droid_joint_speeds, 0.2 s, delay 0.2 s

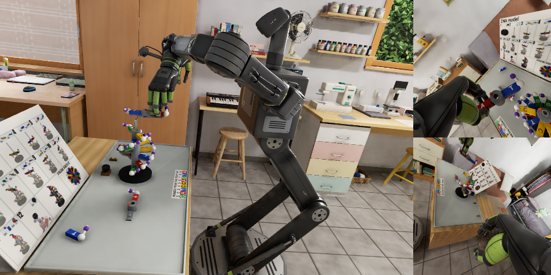R joints 97 90 -69 118 112 -79 -13, 358 -334 308, 0 0 -100, 71 70 0, 32, tips 15 23 124, 24 70 126, 6 70 125, -10 40 66, -21 39 60. L joints 120 32 -103 105 91 -115 136, 451 198 299, -2 0 -100, -31 -95 0, 10, tips 15 -32 124, 24 -58 126, 6 -57 125, -10 -43 56, -22 -42 51. Torso joints 390. Base. Camera 417 1007 547, -15 -92 -37, -99 12 11

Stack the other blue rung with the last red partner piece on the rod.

[0.00, 0.00, 0.00, 0.00, 0.00, 0.00, 0.00, 0.67, 0.000, 0.000, 0.000, 0.000, 0.000, 0.000, 0.000, 0.000, 0.000, 0.000, 0.000, 0.000, 0.000, 0.000, 0.000, 0.00, 0.00, 0.00, 0.00, 0.00, 0.00, 0.00, 1.00, 0.000, 0.000, 0.000, 0.000, 0.000, 0.000, 0.000, 0.000, 0.000, 0.000, 0.000, 0.000, 0.000, 0.000, 0.000, 0.000, 0.013, -0.013, -0.03]
